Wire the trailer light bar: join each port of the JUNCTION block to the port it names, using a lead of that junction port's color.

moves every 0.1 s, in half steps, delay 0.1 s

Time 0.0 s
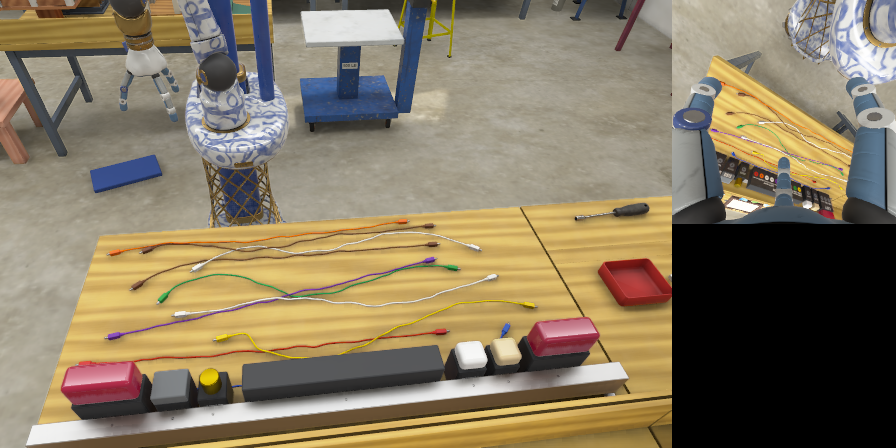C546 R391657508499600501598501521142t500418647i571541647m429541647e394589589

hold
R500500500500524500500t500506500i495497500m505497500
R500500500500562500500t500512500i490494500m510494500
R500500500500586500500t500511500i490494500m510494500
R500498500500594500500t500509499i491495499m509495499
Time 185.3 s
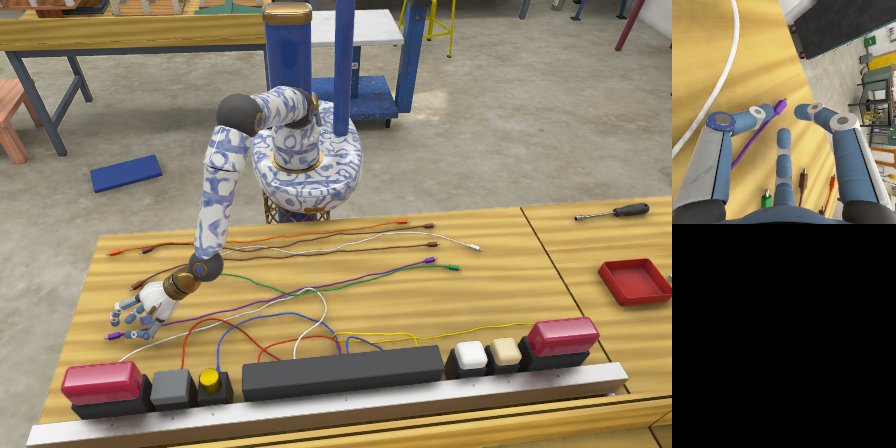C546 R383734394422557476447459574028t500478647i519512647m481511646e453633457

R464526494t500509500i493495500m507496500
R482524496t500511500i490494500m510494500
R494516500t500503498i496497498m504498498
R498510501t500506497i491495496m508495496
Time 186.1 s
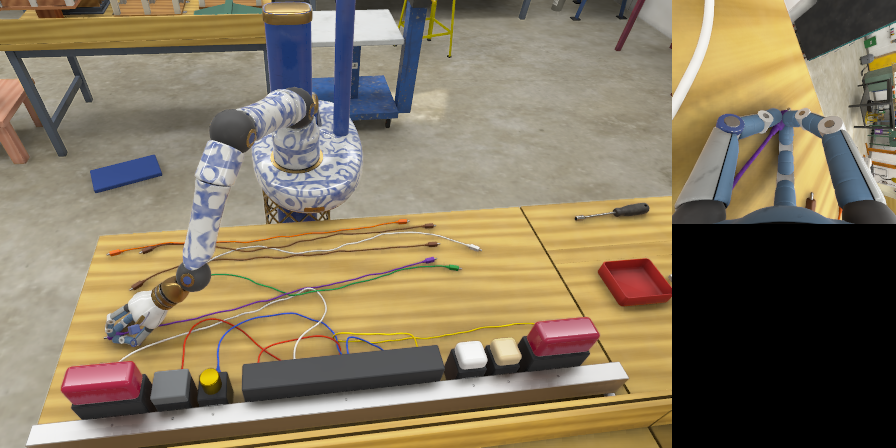C546 R377740393422557475447459574005t500488645i506503643m490509645e448641455

hold
R499508503m503492497
R499496503
R499482503
R499464503
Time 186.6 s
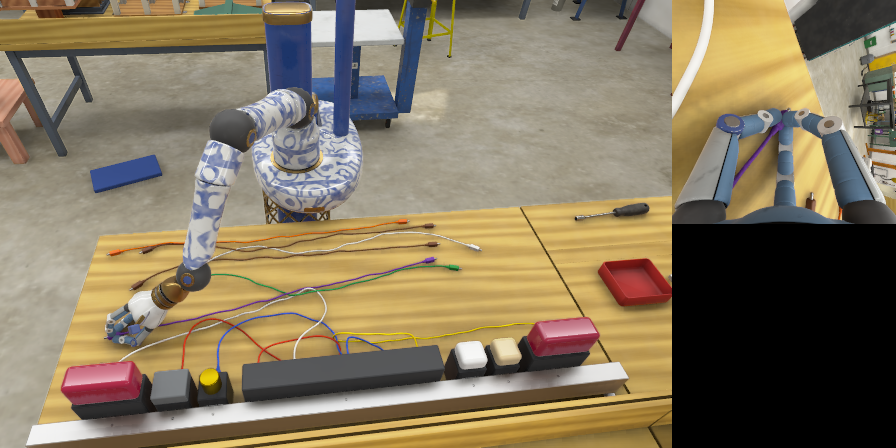C546 R377740393422557475447459574005t500488645i505503643m489509645e448641455

R501454502
R500468500
R499488498
hold
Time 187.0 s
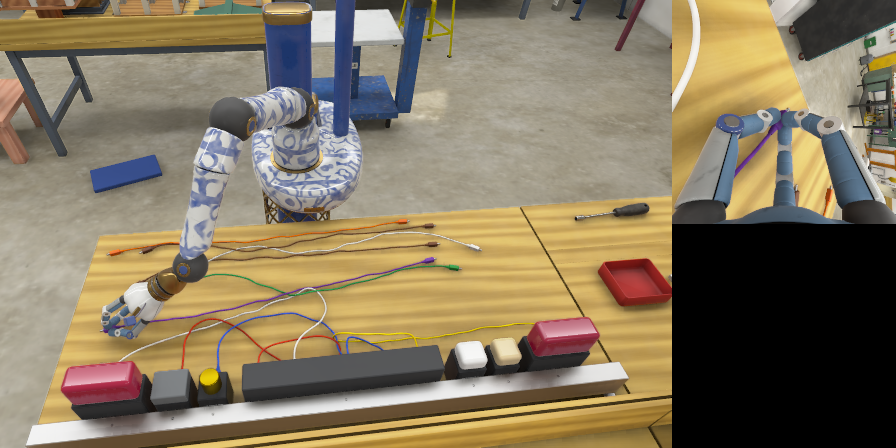C546 R377733393422557475447459574005t500487646i505503643m488508645e449635458

hold
R517480507t500506498i498499499m505491497
R540462511500496500500t500510495i494496495m510488493
R571466508498484501500t500511495i493496495m512488492
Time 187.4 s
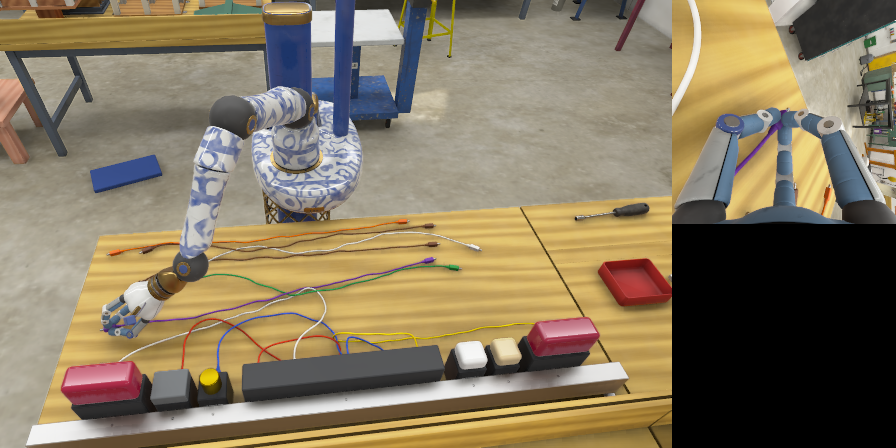C546 R378731394422557475447459574005t500487646i505503643m488508645e449633458

R594480502498472501500t500512494i494496496m513488492e535452521
R604490499499466503500i496498498e531458521
R604496499499466503500
R606500498498466501500
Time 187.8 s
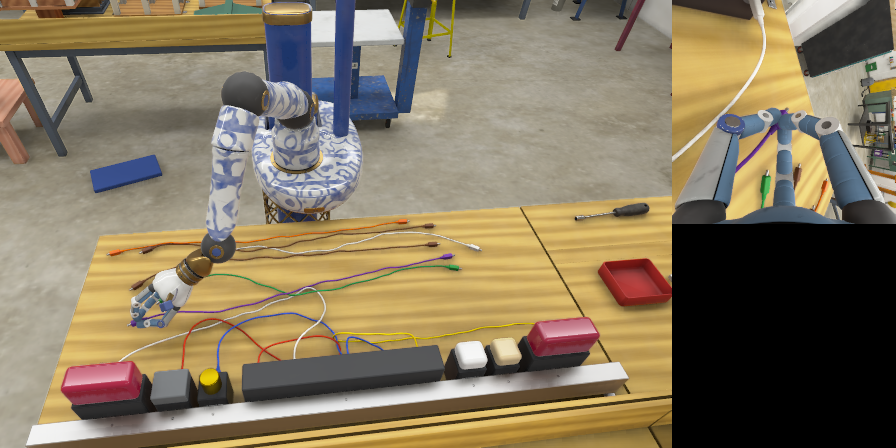C546 R397725394427556460434459563002t500487646i501501640m489507646e457622463

R605500496498466501500m512487491
R605498496498466501500
R605498496498466501500
R603498497499466503500
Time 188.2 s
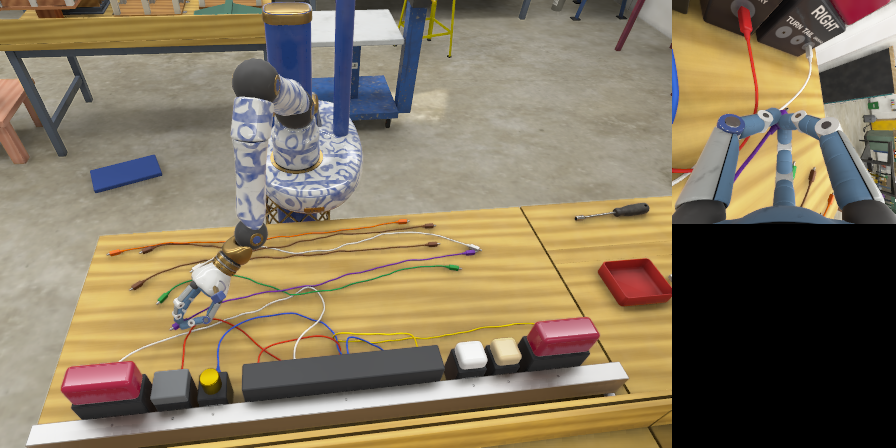C546 R421725393440555442420460545002t500488646i501501640m489507646e462617466

R602498495499464503500
R604498494498464501500
R604498494498466501500
R604498494498466501500m511486491
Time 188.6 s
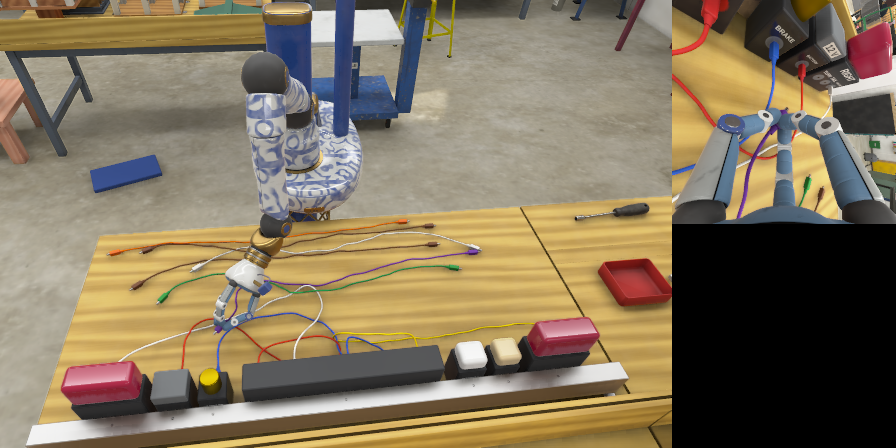C546 R444724391457553427412459522002t500488646i501501640m489507646e467615467

R602496495496464501500
R603496497496464501500
R604496494498466501500
R604500492499466503500
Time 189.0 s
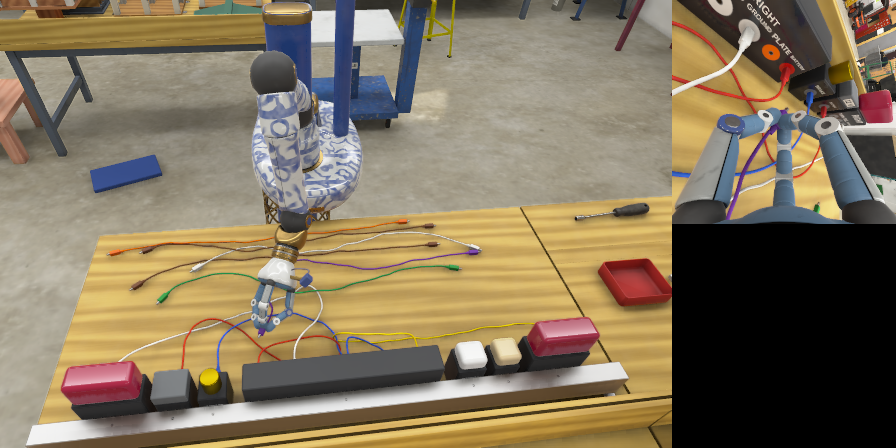C546 R468724390477551417409458500002t500487646i501501640m489507646e471614467

R602504487499464503500
R596512478498464501500
R588520468498466501500
R570524464498474501500
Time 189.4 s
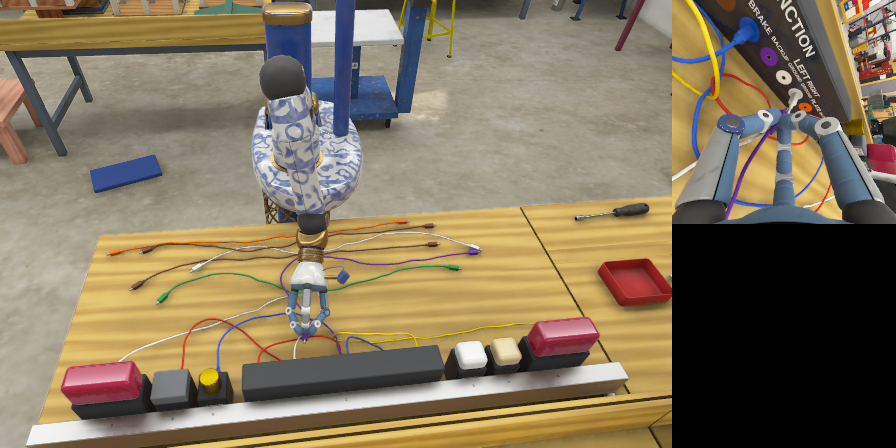C546 R491725387499550413413457476002t500487646i501501640m489507646e476617465

R547524466498484501500
R522516479
R506506494499498498500t500512494i495497497m515491490
hold
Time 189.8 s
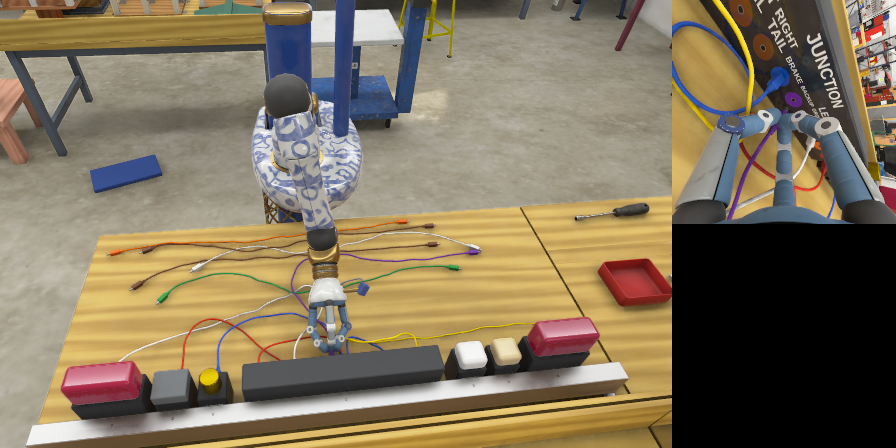C546 R503730380510549413417456466002t500487646i501501640m489507646e478623460

hold
Rt500510495i497498498m512491492
Rt500508496i499500500m510492494
hold
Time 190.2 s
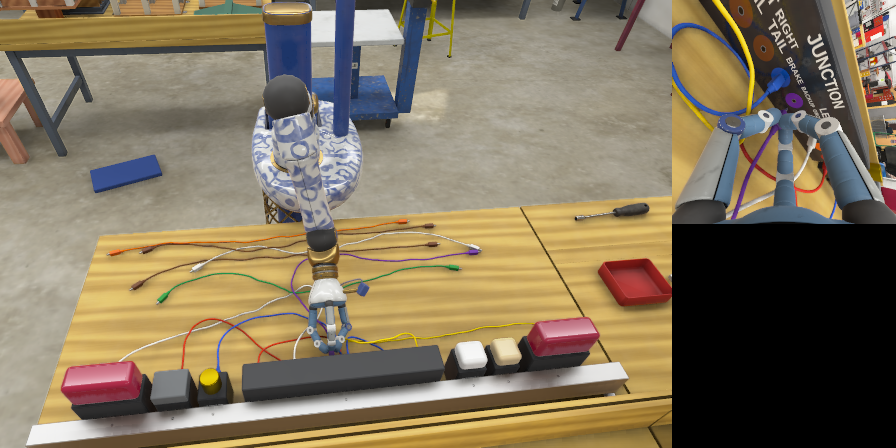C546 R503730380510549413417457466002t500488646i501501641m490508646e477623460

hold
hold
R499498485500502500500
R499496473502504499500
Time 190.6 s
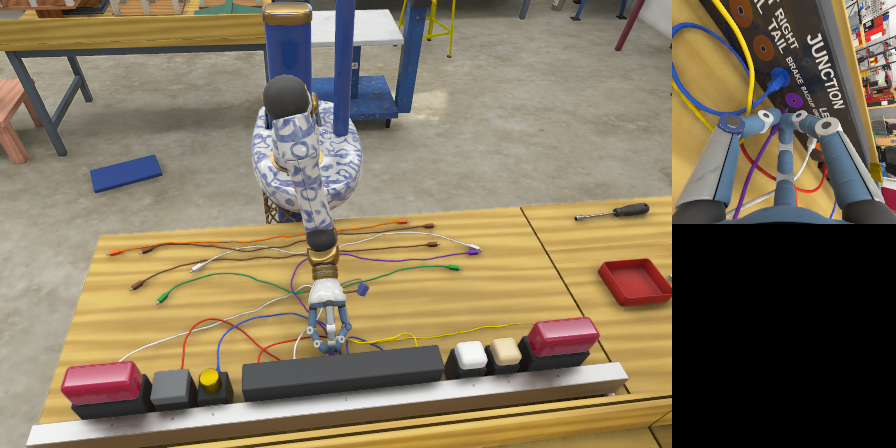C546 R503730380510549413417457466002t500488646i502501641m490509646e477623460

R499498475
R498498484500502500500
R500498489
R502498489
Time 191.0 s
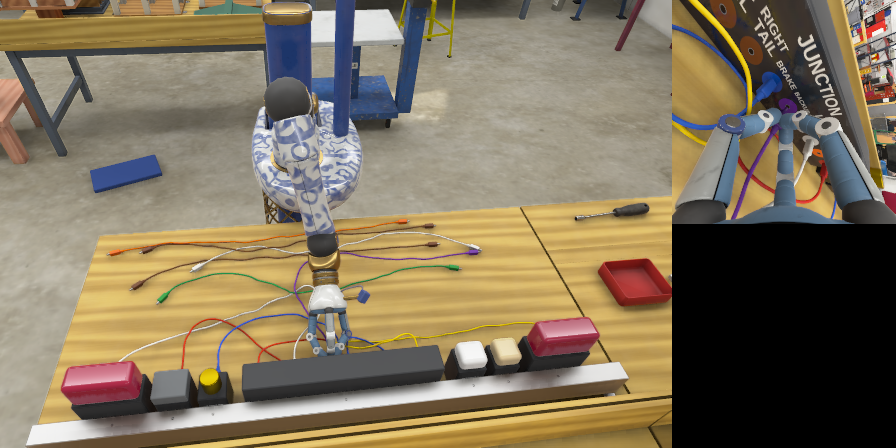C546 R502729375509550414416457467002t500488646i502501641m490509646e478624459

R500500489
R500500489t500509496i498498499m511491493
R500502489t500510495i497498498m512490492
R501502491t500511495i495497497m514489491
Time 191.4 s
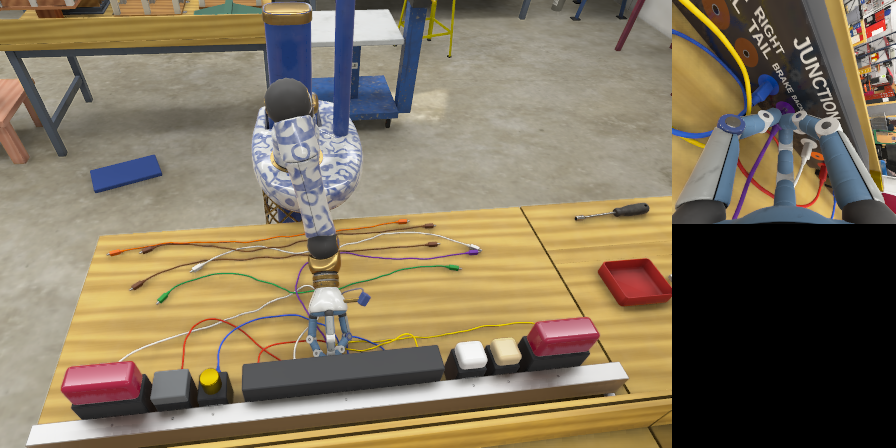C546 R503729373508550414416457467002t500488646i501501641m490509646e478625459

R501502491t500512494
Rm515489491
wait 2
R501500496t500510495i497497498m513490492
R500498500t500503498i504501502m506494496
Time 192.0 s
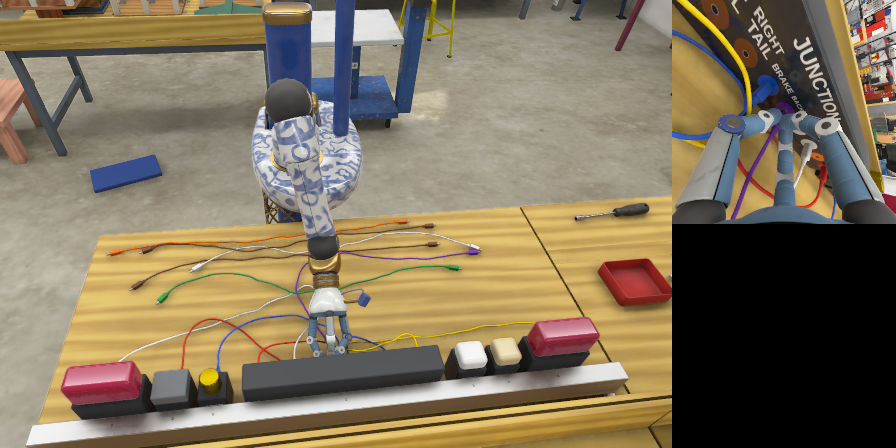C546 R503729373508550414416457467002t500488645i501501641m489508646e478625459

Rt500496501i512506505m498499500
Rt500494501i514508506m495501501
R499500498500498500500t500494501i512507504m494501500
R499502503t500494501
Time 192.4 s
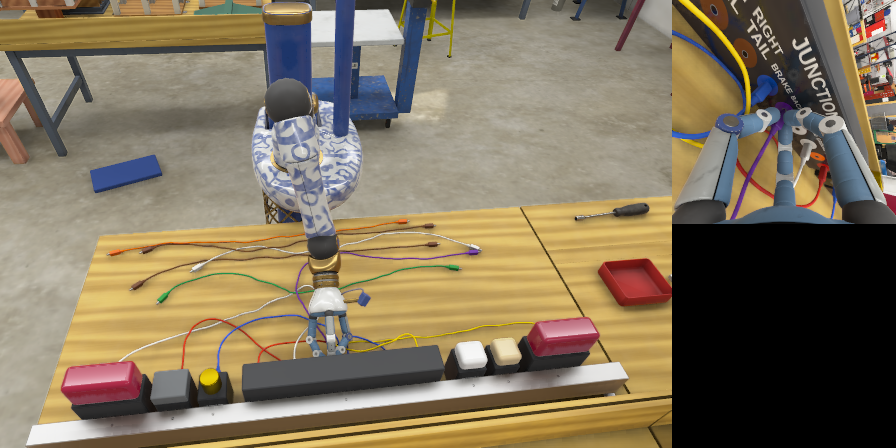C546 R502729373508549413416457467011t500485646i510506645m487509646e478625459

R497506516500496500500m498500500
R496510529t500502500i498499500m502499500
R497508520500498500500t500505500i496498500m503498500
Rt500505500m504498500
